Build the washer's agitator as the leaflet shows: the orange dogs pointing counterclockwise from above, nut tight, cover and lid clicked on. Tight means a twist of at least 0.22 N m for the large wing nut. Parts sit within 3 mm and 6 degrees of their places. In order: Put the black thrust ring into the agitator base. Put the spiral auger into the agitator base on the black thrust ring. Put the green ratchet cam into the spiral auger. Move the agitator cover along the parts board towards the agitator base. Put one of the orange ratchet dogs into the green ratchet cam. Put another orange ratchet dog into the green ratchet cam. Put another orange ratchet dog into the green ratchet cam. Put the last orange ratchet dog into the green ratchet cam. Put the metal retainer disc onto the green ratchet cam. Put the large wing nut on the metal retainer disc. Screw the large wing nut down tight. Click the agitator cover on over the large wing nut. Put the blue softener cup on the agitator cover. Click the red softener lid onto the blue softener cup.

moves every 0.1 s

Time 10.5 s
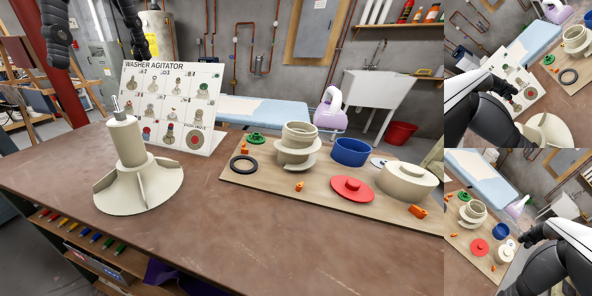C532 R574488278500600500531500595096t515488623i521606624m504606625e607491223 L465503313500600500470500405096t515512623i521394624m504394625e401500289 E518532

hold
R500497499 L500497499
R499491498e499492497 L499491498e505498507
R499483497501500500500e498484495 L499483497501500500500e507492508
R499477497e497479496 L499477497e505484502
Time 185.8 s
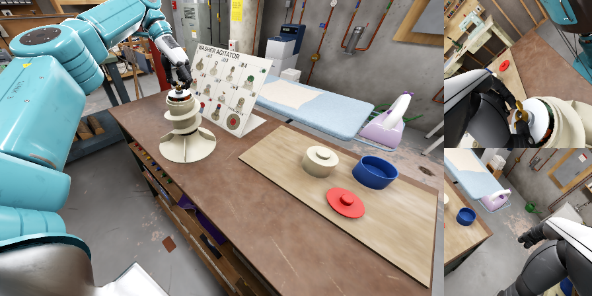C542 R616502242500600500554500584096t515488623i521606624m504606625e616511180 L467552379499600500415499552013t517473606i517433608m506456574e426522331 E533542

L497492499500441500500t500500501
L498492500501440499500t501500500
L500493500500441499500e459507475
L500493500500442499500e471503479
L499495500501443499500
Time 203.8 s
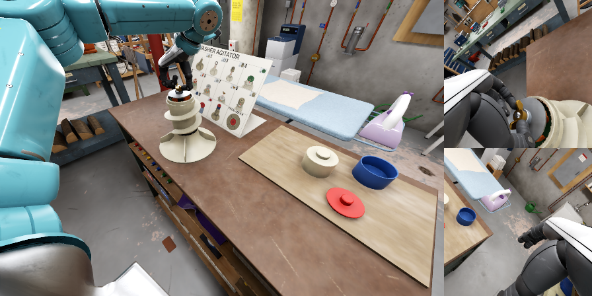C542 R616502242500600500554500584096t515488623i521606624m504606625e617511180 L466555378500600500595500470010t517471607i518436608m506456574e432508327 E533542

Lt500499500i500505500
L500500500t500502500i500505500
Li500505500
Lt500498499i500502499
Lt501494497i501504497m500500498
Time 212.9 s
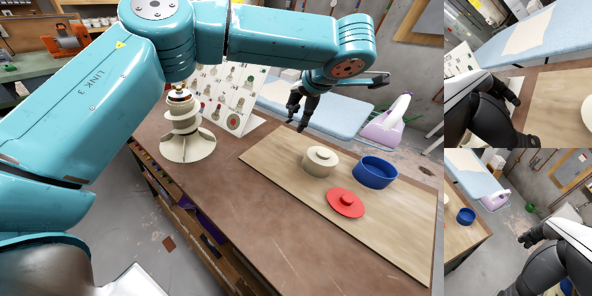C542 R616502242500600500554500584096t515488623i521606624m504606625e617511180 L551565353500600499504499400036t515489625i515418626m507456574e479512324 E533542

L558521484501517500500
L553524485501516499500
L546526487501514499500
L530526492500509499500e522527491
L515522497500504499500e511527499
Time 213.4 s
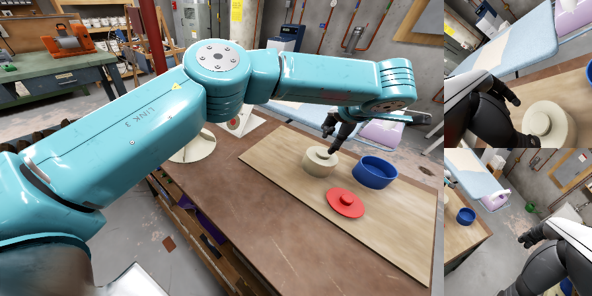C542 R616502242500600500554500584096t515488623i521606624m504606625e616511180 L576578346499600499478499402037t515489625i515418626m507456574e498525316 E533542

L505513500
L501505501
hold
hold
L499507501501500500500
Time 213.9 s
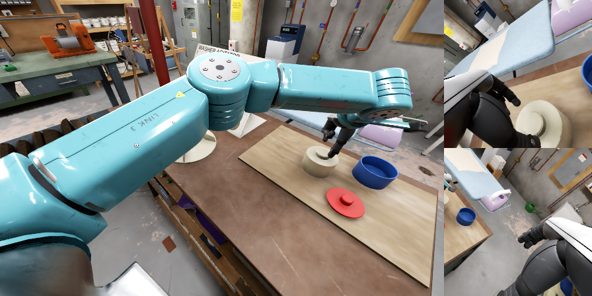C542 R616502242500600500554500584096t515488623i521606624m504606625e617511180 L578581346500600500477500403037t515489625i515418626m507456574e498529317 E533542

L499514501e499515504
L500517500e500518503
L500515501e500517502
L500509500e501510501
Le500505501
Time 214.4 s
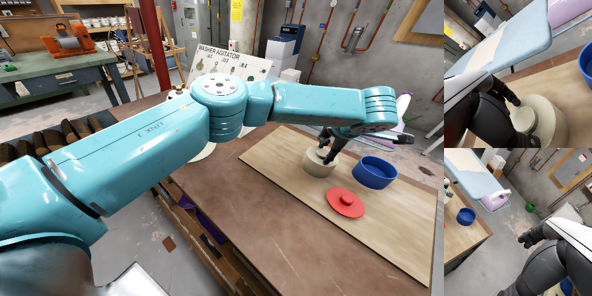C542 R616503242500600500554500584096t515488623i521606624m504606625e617512180 L578588346500600500477500403037t515489625i515418626m507456574e498536318 E533542

L500500500
Lt500498500i500502500
Lt500496500i500505500
hold
Lt500496500i500505500
Lt500496500i500506500
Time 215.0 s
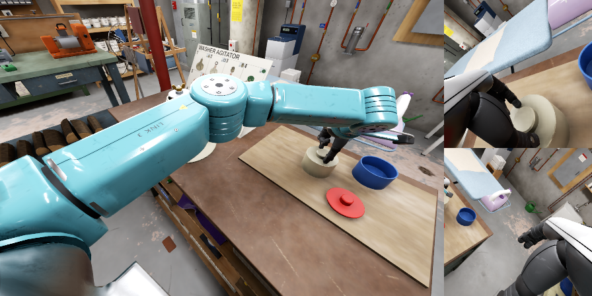C542 R616503242500600500554500584096t515488623i521606624m504606625e617512180 L578588346500600500477500403031t515485625i515423626m507456574e498537318 E533542

Lt500496500i500507500
Lt500496500i500507500
Lt500496500i500507500
Lt499495500
Lt499500500i500504499
Lt500495499i501508498m500500499
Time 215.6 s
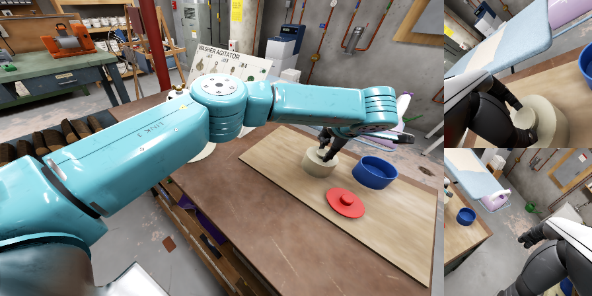C542 R616503242500600500554500584096t515488623i521606624m504606625e617512180 L578588346500600500477500403023t515480625i515429626m507456574e498537318 E533542

Lt501490498i502513497m500500497
Lt501485497i502515496
Lm500500497
L500499500i501515496m500500497
L500494500m500500497
L500487500m500500497e501501500
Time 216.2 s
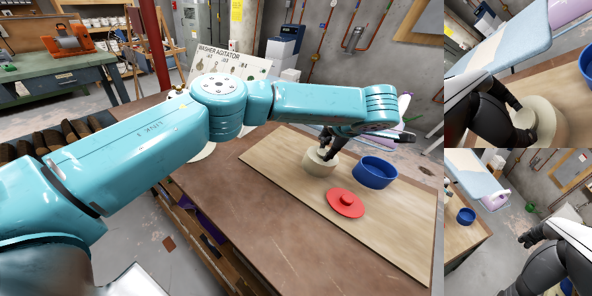C542 R616503242500600500554500584096t515488623i521606624m504606625e617512180 L578586346500600500477500403022t515480624i514431625m507456569e498536318 E533542

L500484500
L500487500m500500497
L500492500
L500497500
Lm500500497
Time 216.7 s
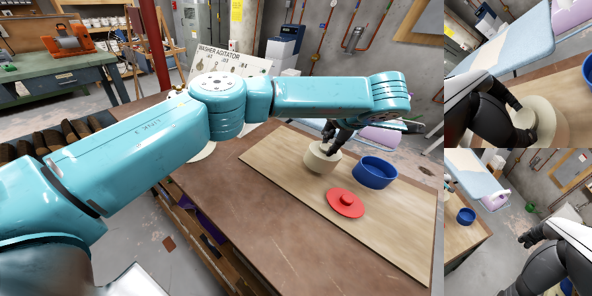C542 R616503242500600500554500584096t515488623i521606624m504606625e617512180 L578582346500600500477500403022t515480624i514431625m507456566e498535318 E533542

hold
L499498500
L493489502
L485479505
L472469509
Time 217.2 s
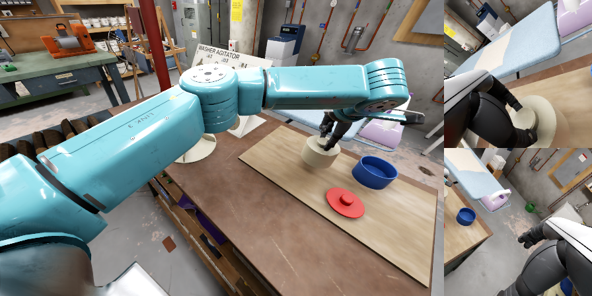C542 R616503242500600500554500584096t515488623i521606624m504606625e617512180 L573576347500600500477500403022t515480624i514431625m507456563e495533320 E533542

L461464512
L454460514e457478522
L450460515e454478519
L449460515e453479515
L448461515e455484512
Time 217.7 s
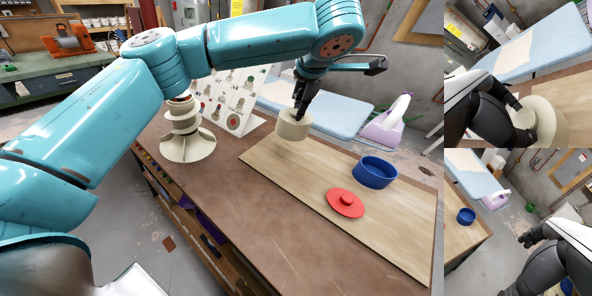C542 R616502242500600500554500584096t515488623i521606624m504606625e617511180 L548555355501600501477501403022t515480624i514431625m507456563e472522331 E533542

L447462516e454485508
L447463517
L445464516
L444470517
L443472518
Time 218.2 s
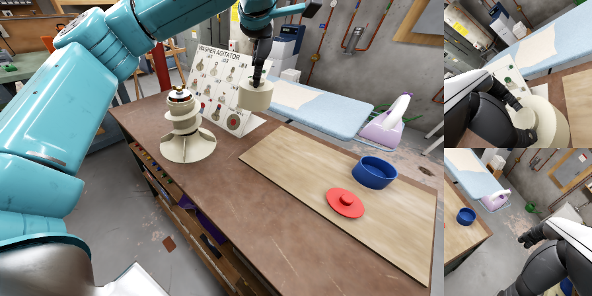C542 R617503242500600500554500584096t515488623i521606624m504606625e617512180 L519537363501600500477500403022t515480624i514431625m507456563e448517333 E533542

L442474518
L441476518500500501500e458497493
L440479518e459498491
L439483518
L439486518
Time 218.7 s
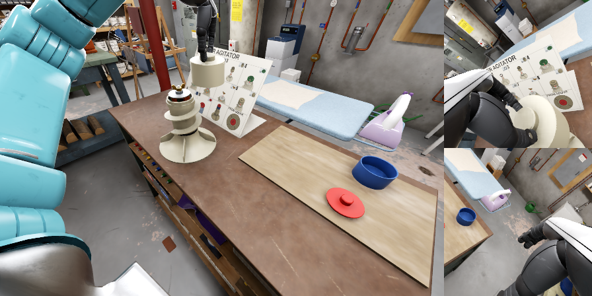C542 R616502242500600500554500584096t515488623i521606624m504606625e617512180 L487526373500600500477500403022t515480624i514431625m507456563e425517330 E533542

L441492518
L447499517
L463509511
L480514506
L493511502
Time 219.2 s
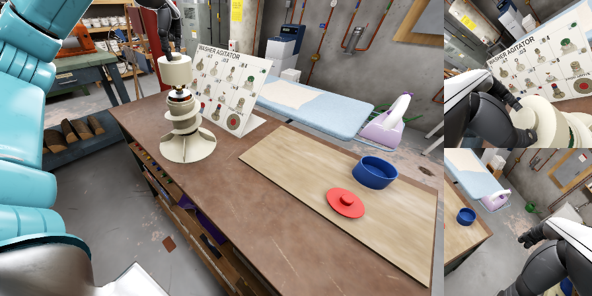C542 R616503242500600500554500584096t515488623i521606624m504606625e617512180 L467528379500600500477500403022t515480624i514431625m507456563e411523325 E533542

L498504501
L500500500
hold
L501501500
L501506500
L501513500
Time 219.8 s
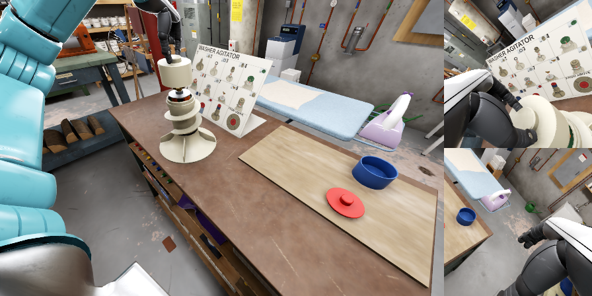C542 R616503242500600500554500584096t515488623i521606624m504606625e617512180 L467530379500600500477500403022t515480624i514431625m507456563e410524325 E533542

L500521500
L500525500
L500521500
L500516499
L500512499499500499500
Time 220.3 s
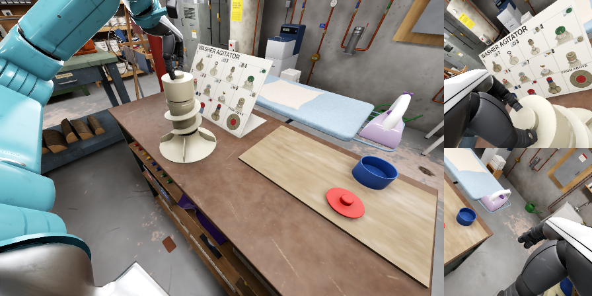C542 R616503242500600500554500584096t515488623i521606624m504606625e617512180 L467541379500600500477500403022t515480624i514431625m507456563e406529324 E533542

L500510500e496501496
L500510500
L500509500
L500512500
L500515501
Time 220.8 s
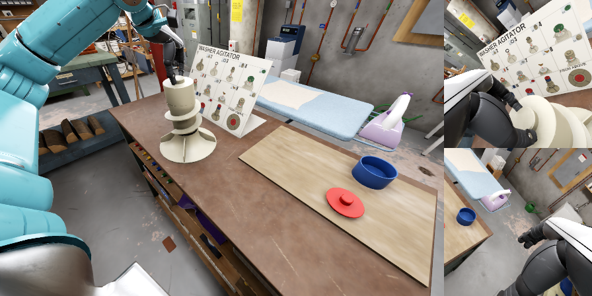C542 R616502242500600500554500584096t515488623i521606624m504606625e617512181 L467544379501600501477501403022t515480624i514431625m507456563e405530323 E533542

L500516501
L501514501
L501508501
L501502501
L500501500
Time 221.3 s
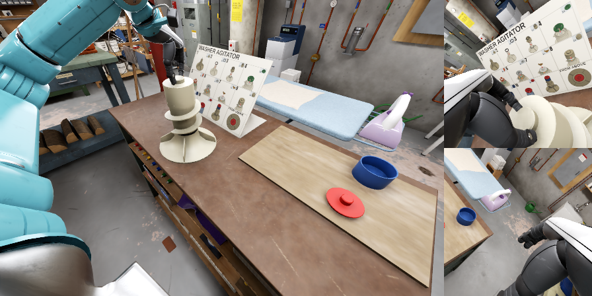C542 R616503242500600500554500584096t515488623i521606624m504606625e617512180 L467543379501600500477500403022t515480624i514431625m507456563e405530323 E533542

hold
L500501500
hold
Lt501489498i502511498m500499500
Lt500496500i500504500m500499500
Lt500501500i500499500m500501500
Lt500501500i500499500m500501500
Lt500502500i500498500
Lt500502500i500497500
Lt500505500i500492500m500500502
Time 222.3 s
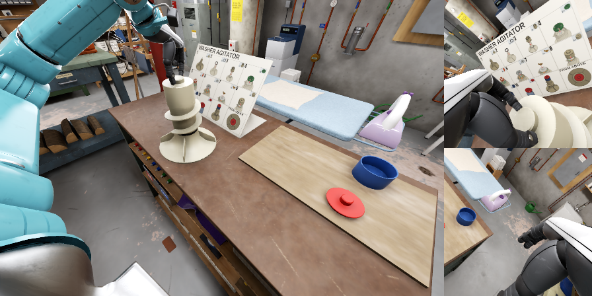C542 R616502242500600500554500584096t515488623i521606624m504606625e617511180 L467543379500600500477500403025t515483624i514429625m507456563e405530323 E533542

L500501500t501505500i501489500m500500506
Lt500503500i501489500m500501507
Li501491500m499501507
L500499500t500499500m499500505
L500489500m500499504
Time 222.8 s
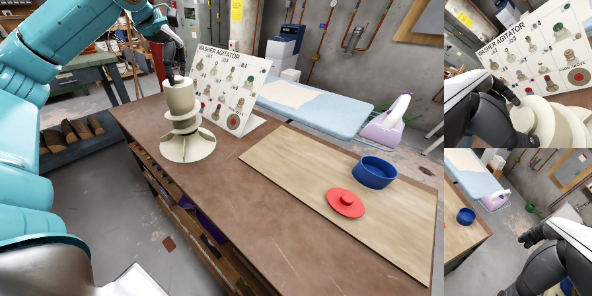C542 R616502242500600500554500584096t515488623i521606624m504606625e617511180 L467543379500600500477500403035t515487624i515417625m506457572e405530323 E533542

L500479500i500501500
L500474500i500504500
L501475500
L500485500i500503500
L500495500
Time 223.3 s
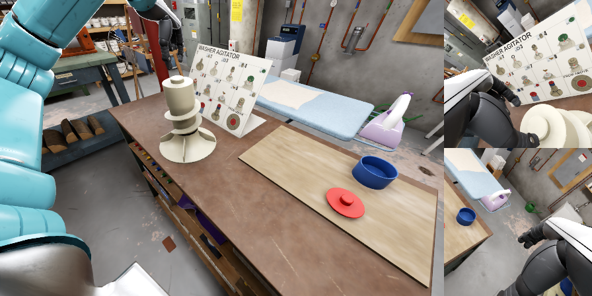C542 R616502242500600500554500584096t515488623i521606624m504606625e617511180 L467533379500600499477500403033t515486624i515420625m507456574e409525325 E533542

hold
hold
B500499499
B499491492
B496476480
B494461468
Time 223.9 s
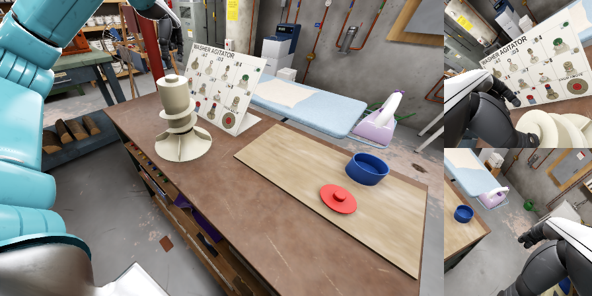C542 R616502242501600500554500584096t515488623i521606624m504606625e618511179 L467533379501600499477499403033t515486624i515420625m507456574e410525324 E533542

L504497496501500501500 B492452460
B491451459
B492457464
B495468473
B498484486
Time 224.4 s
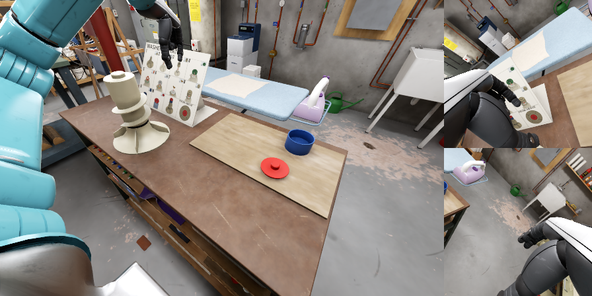C542 R616503242500600500554500584096t515488623i521606624m504606625e616512181 L467532379500600500477500403033t515486624i515420625m507456574e409525325 E533542

hold
hold
hold
hold
hold
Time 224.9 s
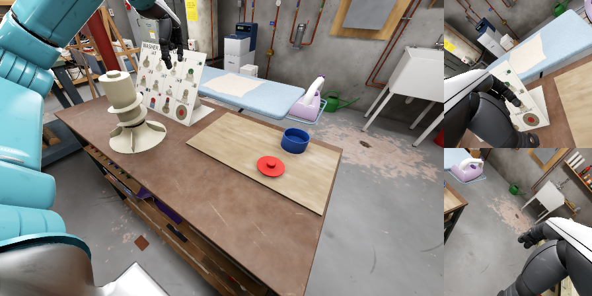C542 R616502242500600500554500584096t515488623i521606624m504606625e617511180 L467532379500600500477500403033t515486624i515420625m507456574e409525325 E533542

hold
L510501500500501500500t500502500i500499500
L523503498500502500500t500508500i500493500
L537511498500504500500t500513500i500488500
L546520498500505500500t500517500i500483500
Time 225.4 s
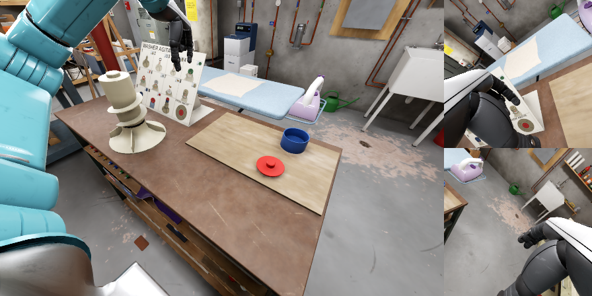C542 R616502242500600500554500584096t515488623i521606624m504606625e617511180 L473533378500600500475500403038t515490625i515416625m507456574e414525327 E533542

L552528497500505500500t500518499i500483499
L555531496500505500500t500515498i500486498
L555531497500506500500e532504512
L555530497500506499500e532503510
L556529497500506499500
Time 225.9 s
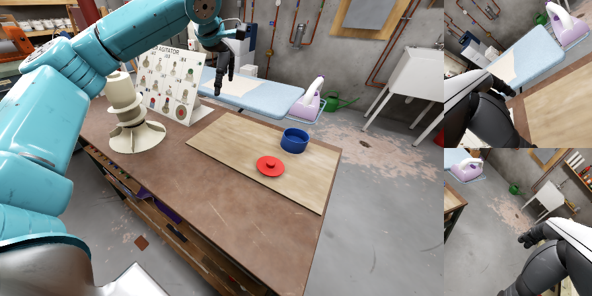C542 R616502242500600500554500584096t515488623i521606624m504606625e617512180 L501548377499600500466499406071t515511623i515395624m507456574e430527334 E533542

L557529496500506500500
L558527496501506500500
L558526496501506499500
L558525497500506499500
L558524497500506499500e549507496
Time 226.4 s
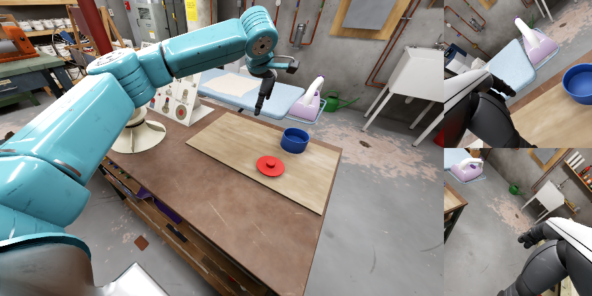C542 R616502242500600500554500584096t515488623i521606624m504606625e617511180 L535564375499600499455499411072t515512623i515395624m507456574e454532336 E533542

L558525497501505499500e551507492
L557526497501505499500e553510488
L551529497501505499500e550513486
L543531498501505500500
L528528499
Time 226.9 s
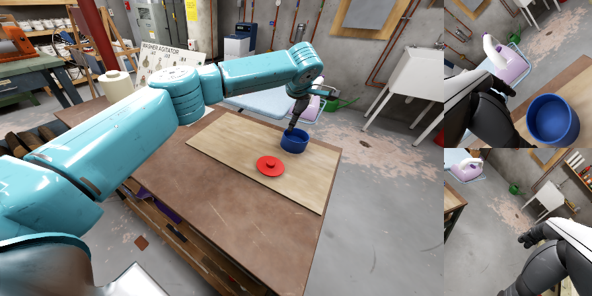C542 R616502242500600500554500584096t515488623i521606624m504606625e617511180 L563579373499600499446499416072t515512623i515395624m507456574e481537330 E533542

L514523500501502499500
L504513501
hold
hold
hold
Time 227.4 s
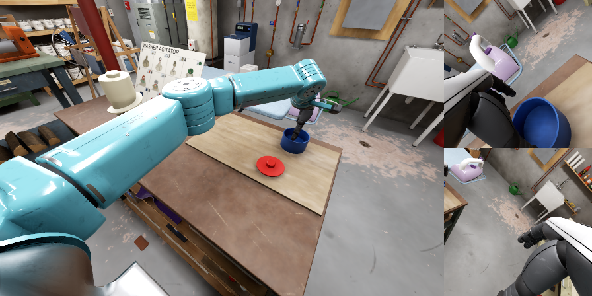C542 R616502242500600500554500584096t515488623i521606624m504606625e617511180 L567585373500600500445500417072t515512623i515395624m507456574e484541328 E533542

hold
hold
L500500501
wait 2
L499500500
hold
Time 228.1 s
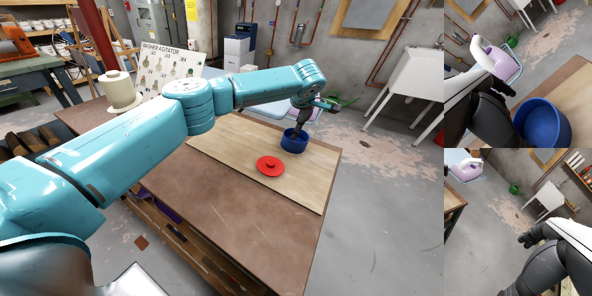C542 R616502242500600500554500584096t515488623i521606624m504606625e617511180 L567585373500600500445500417072t515512623i515395624m507456574e484541328 E533542

hold
hold
hold
L500506500500499500500
L500513499
L500516499
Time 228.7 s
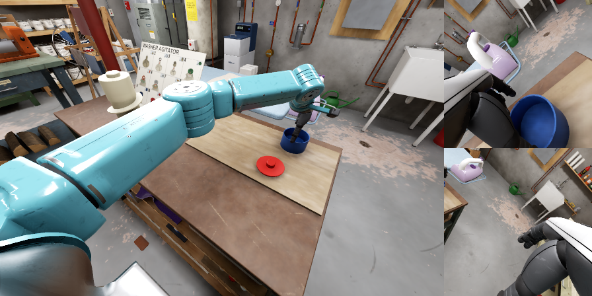C542 R616502242500600500554500584096t515488623i521606624m504606625e617511180 L567588373500600500446500416072t515512623i515395624m507456574e484542328 E533542

L500514500
L500512500
L500511500
L500507500
hold
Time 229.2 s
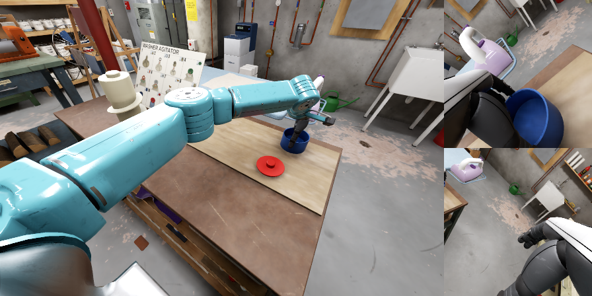C542 R616502242500600500554500584096t515488623i521606624m504606625e617511180 L567594373500600500446500416072t515512623i515395624m507456574e484545328 E533542

hold
Lt500489502i500511502
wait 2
Lt500498500i500502500
Lt500493501i500507501m500500499
Lt500488502i500512502m500500497
Lt500485502i500515502
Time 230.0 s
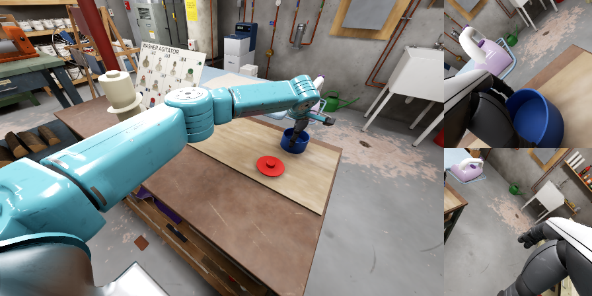C542 R616502242500600500554500584096t515488623i521606624m504606625e617511180 L567594373500600500446500416060t515504624i515403625m507456573e484545328 E533542

Lm500500497
Lt501484501i501516501m500500497
Lm500500497
L500496500m500500497
L500490500
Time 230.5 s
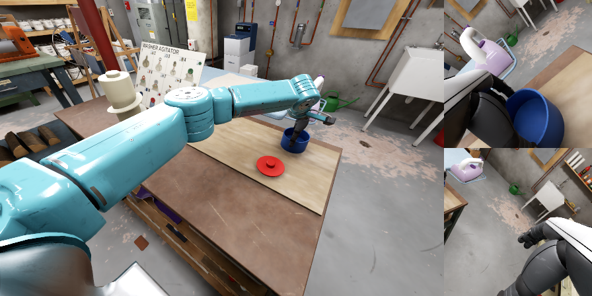C542 R616502242500600500554500584096t515488623i521606624m504606625e617511180 L567593373500600500446500416059t515504624i516404625m507456568e484545328 E533542

L500486500i500515502m500500497
L500485500
L500488500
Lm500500497
hold
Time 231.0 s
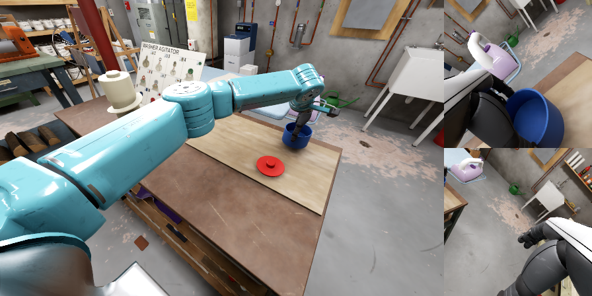C542 R616502242500600500554500584096t515488623i521606624m504606625e617511180 L567588373500600500446500416059t515504624i515404625m507456564e484542328 E533542

hold
hold
L493491501
L483481502e483487510
L469472504
L458468505
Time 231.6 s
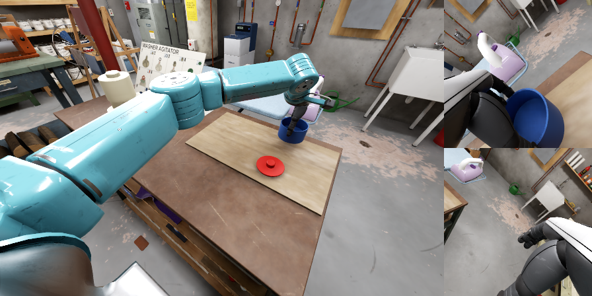C542 R616502242500600500554500584096t515488623i521606624m504606625e616511180 L559581374500600500446500416059t515504624i515404625m507456563e476538332 E533542

L450465506
L447465506
L445466506499500501500
L445466506e452485502
L445466506
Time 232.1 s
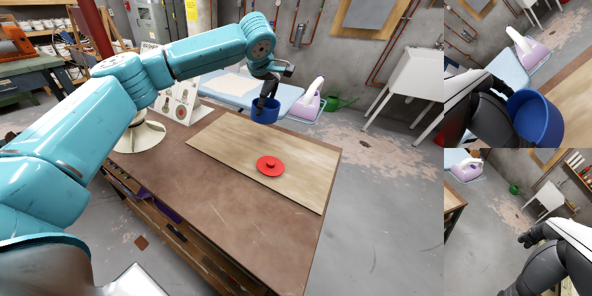C542 R616502242500600500554500584096t515488623i521606624m504606625e617511180 L532563377500600500446500416059t515504624i515404625m507456563e450532337 E533542

L444467506
L443468507
L443469507
L442471507
L442473507e463493488
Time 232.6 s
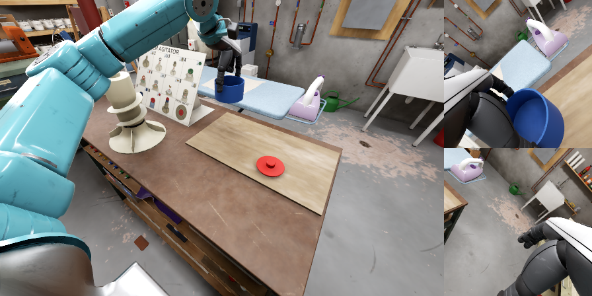C542 R616502242500600500554500584096t515488623i521606624m504606625e617511180 L505548380500600500446500416059t515504624i515404625m507456563e427528333 E533542

L441474507
L441476507
L440479507
L439480507
L439481507
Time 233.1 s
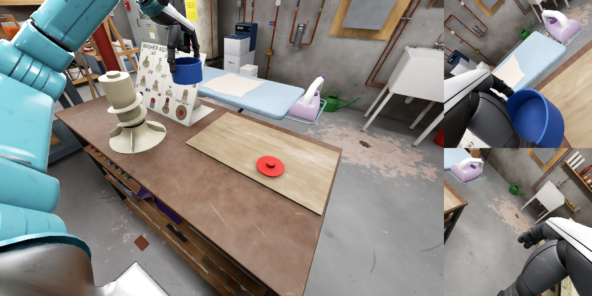C542 R616503242500600500554500584096t515488623i521606624m504606625e617512180 L470535384500600500446500416059t515504624i515404625m507456563e411527326 E533542

L438484507
L438485507
L438487507
L438488507
L438491507
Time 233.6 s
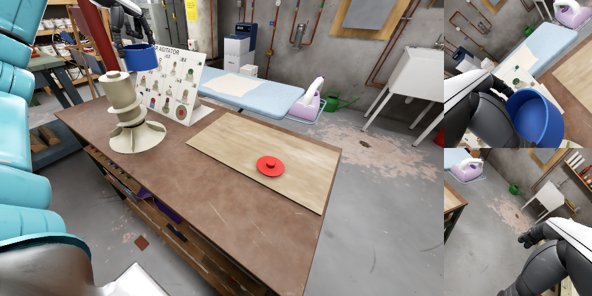C542 R616503242500600500554500584096t515488623i521606624m504606625e617512180 L440528387500600500446500416059t515504624i515404625m507456563e402527321 E533542

L441496507
L447503507e495494495
L463511505500500501500
L480515502
L493511501
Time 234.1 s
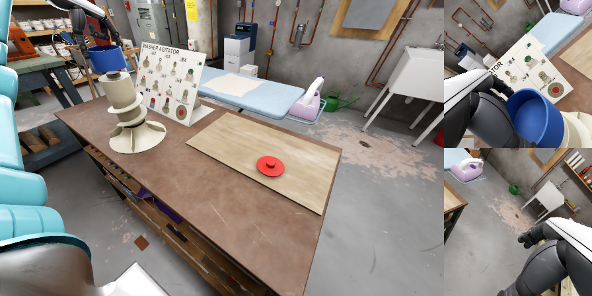C542 R616503242500600500554500584096t515488623i521606624m504606625e617512180 L413530390500600500445500416059t515504624i515404625m507456563e399527318 E533542

hold
hold
hold
hold
Lt499485502m500499500
L500502500
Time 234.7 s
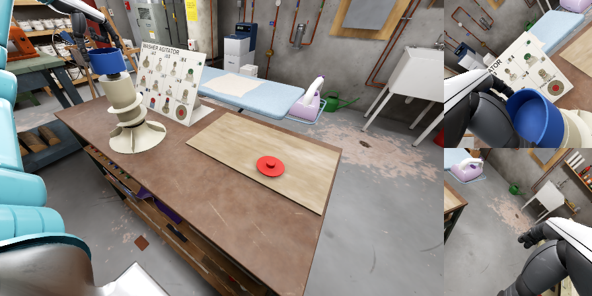C542 R616503242500600500554500584096t515488623i521606624m504606625e617512180 L413531390500600500445500416059t515504624i515404625m507456563e398528317 E533542

L500507500
L500511501
L500512501
L500509500
L500504499500500499500
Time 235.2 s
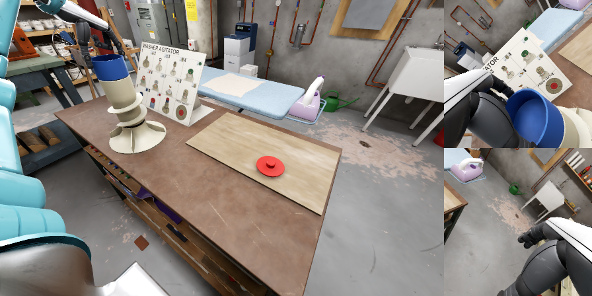C542 R616503242500600500554500584096t515488623i521606624m504606625e617512180 L413536390499600500445499416060t514504624i515404625m507455563e396531316 E533542

Lt501484501
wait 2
Lt501492501i500508501
Lt500501500i500501500
Li500499500
Lt500502500i500498500
Lt500502500i500498500
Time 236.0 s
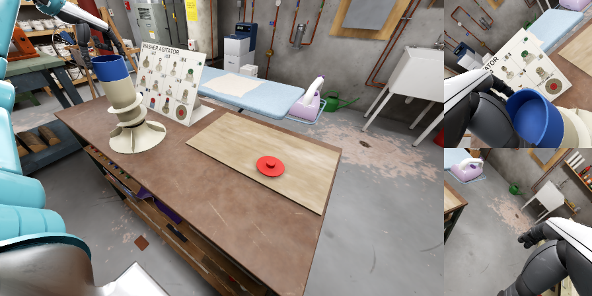C542 R616503242500600500554500584096t515488623i521606624m504606625e617512180 L413536390500600500445500416063t514506624i515401625m507455563e396531316 E533542

Lt500502500i500498500
Lt500505499i500495499m500501504
Lm500502507
Lt501503500m500502508
Lm500500506
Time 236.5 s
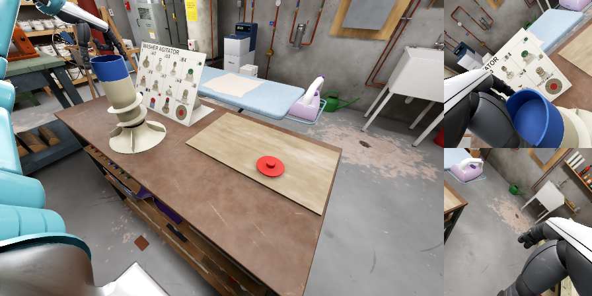C542 R616503242500600500554500584096t515488623i521606624m504606625e617512180 L413536390500600500445500416070t514511623i515396624m507457569e396531316 E533542

Lm499499505
hold
hold
Lm500500501
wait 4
L500495500
